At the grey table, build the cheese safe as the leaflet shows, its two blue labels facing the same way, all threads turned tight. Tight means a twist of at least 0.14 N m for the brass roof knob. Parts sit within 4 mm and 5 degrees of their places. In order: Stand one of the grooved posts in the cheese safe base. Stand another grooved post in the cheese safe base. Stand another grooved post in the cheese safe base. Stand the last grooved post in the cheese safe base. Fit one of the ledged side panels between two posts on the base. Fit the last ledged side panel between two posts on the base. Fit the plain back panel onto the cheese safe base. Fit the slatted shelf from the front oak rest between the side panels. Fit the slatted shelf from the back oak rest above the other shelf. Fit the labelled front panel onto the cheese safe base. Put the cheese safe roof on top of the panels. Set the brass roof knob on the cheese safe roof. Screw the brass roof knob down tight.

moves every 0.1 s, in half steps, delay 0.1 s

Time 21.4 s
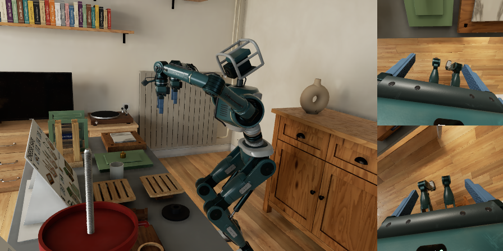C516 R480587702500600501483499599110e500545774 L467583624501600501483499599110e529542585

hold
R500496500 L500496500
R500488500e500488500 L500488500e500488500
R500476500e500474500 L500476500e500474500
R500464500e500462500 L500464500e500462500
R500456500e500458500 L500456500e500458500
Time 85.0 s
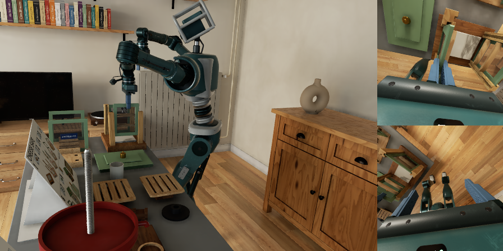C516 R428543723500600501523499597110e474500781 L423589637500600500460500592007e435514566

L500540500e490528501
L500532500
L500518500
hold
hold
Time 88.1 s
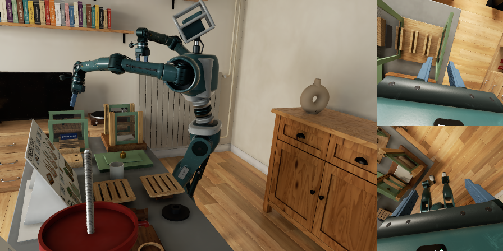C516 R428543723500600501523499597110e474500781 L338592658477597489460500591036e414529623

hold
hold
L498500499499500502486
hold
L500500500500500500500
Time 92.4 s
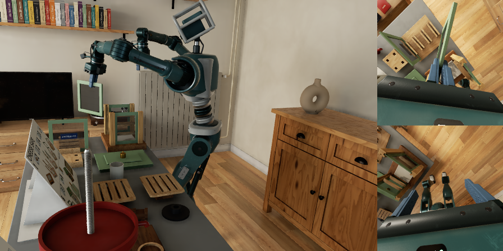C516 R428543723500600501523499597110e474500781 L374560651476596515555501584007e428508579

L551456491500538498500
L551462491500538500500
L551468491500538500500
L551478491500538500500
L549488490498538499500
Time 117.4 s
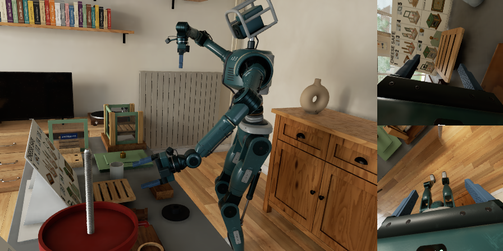C516 R489533689500600501498499600110e519490757 L457621507406532486530594513090e556549531

L453530493
L452524491
L453518493500498500500
L457516494
L472510497
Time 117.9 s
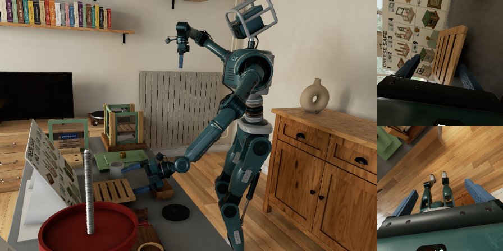C516 R489533689500600501498499600110e519490757 L445627505406532486531594513090e542558540

hold
L500500498
L502500500500500500460
L500500500500500500460
L500500500500500500460
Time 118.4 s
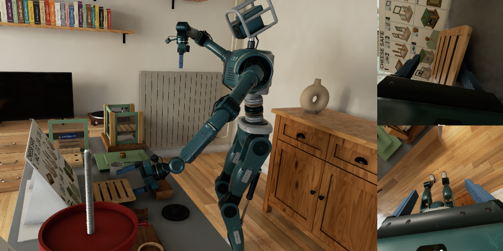C516 R489533689500600501498499600110e519490757 L443628505407532485531594513084e541559542

L500500500500500500460
L500500500500500500460
L500500500500500500460
L500500500500500500460
L500500500500500500460
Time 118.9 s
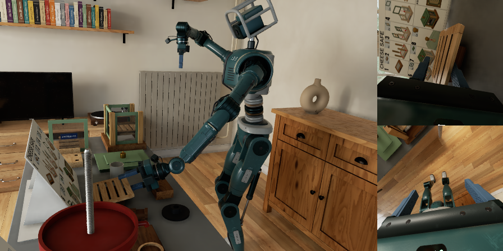C516 R489533689500600501498499600110e519490757 L443628505407532485531594513039e541559542

L500500500500500500466
hold
hold
hold
hold
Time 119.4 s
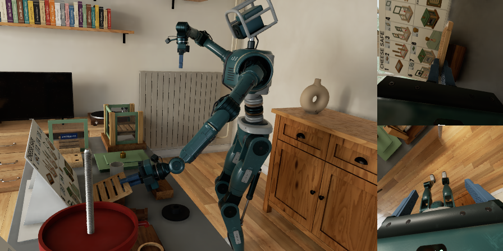C516 R489533689500600501498499600110e519490757 L443628505406532485530594513007e541559542

hold
L507476502
L515448509
L520424522499500502500
L524424546
L527444576498502507500
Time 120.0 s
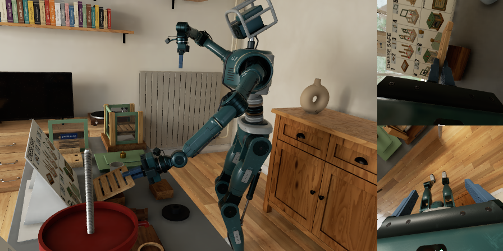C516 R489533689500600501498499600110e519490757 L447615510407532484530594513007e552548532

L531468599498502509500
L534486611496500509500e522486490
L534490611496500509500e511494495
L534494611496502509500e502502500
L536494610496502509500e497510503
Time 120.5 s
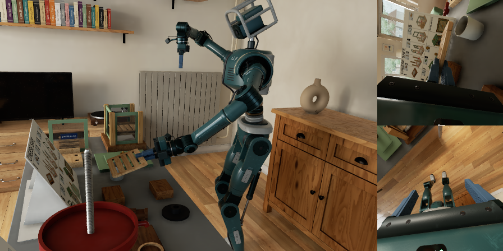C516 R489533689500600501498499600110e519490757 L454611534405526484524596511007e559545529

L534492609496500509500e491516506
L534492609496500509500
L534492611496500509500
L534492611496500509500
L534492611496502509500
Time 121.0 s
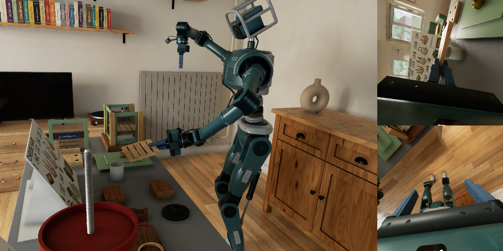C516 R489533689500600501498499600110e519490757 L464609563403518483517598507007e555552532

L534492611496502509500e469546531
L534492611496500509500
L532492611496500509500
L534494611498500509500
L534490609498500509500e470562559
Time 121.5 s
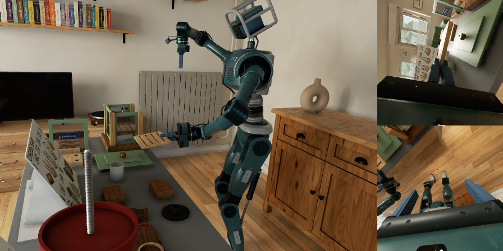C516 R489533689500600501498499600110e519490757 L473607592402510483510599503007e547566542

L534492609496500509500e467560566
L534492611496502509500e472562575
L530492612496500507500e476560583
L523492614498500507500e476556591
L502494613497502505500e471548598
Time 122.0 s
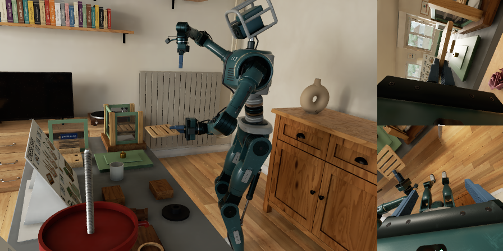C516 R489533689500600501498499600110e519490757 L481605621402503482503600501007e540582563

L483498612499502504500e470536601
L465498608e468524603
L457498608
L453498607
L452500605
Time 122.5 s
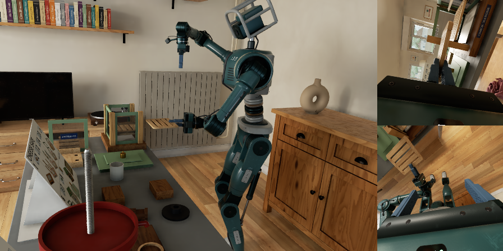C516 R489533689500600501498499600110e519490757 L474605650402500482500600500007e533589590

L452500605
L452500605e482486610
L456500596e487480602
L464502577e495480586
L480500544e498488550
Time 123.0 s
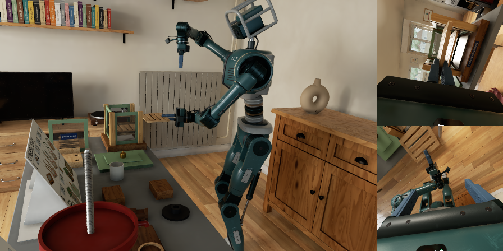C516 R489533689500600501498499600110e519490757 L462605677402500482500600500007e530586617

L493500514
hold
L500502498498500500500
hold
hold
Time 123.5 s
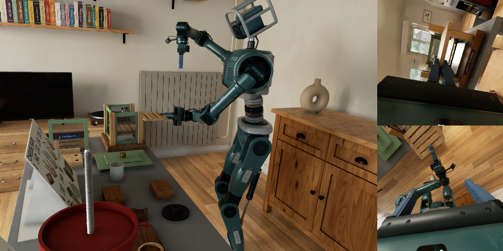C516 R489533689500600501498499600110e519490757 L461605680402501482501600499007e530585620

L483496492500498500500
L469494483500496502500
L460494479
L460498481
L458500482
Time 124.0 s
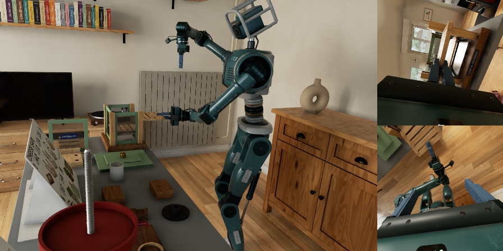C516 R489533689500600501498499600110e519490757 L454605677402500481500600500007e527583619

L458500480
L447498476
L435500473
L428500469
L426498467
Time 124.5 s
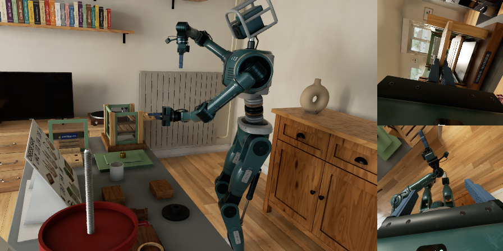C516 R489533689500600501498499600110e519490757 L440605671402500481500600500007e523580618

L426498467
L431500470
L447500478
L463500483
L475502490
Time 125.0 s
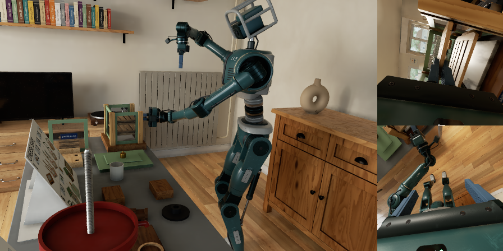C516 R489533689500600501498499600110e519490757 L423605663402500481500600500007e519575620

L484506494
hold
hold
hold
L500502500500500500511
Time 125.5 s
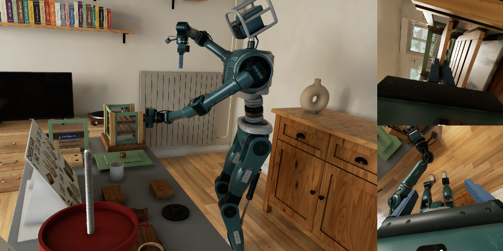C516 R489533689500600501498499600110e519490757 L420605662402500481500600499007e519574622

hold
L500500500
hold
hold
hold
L528500512500500500507
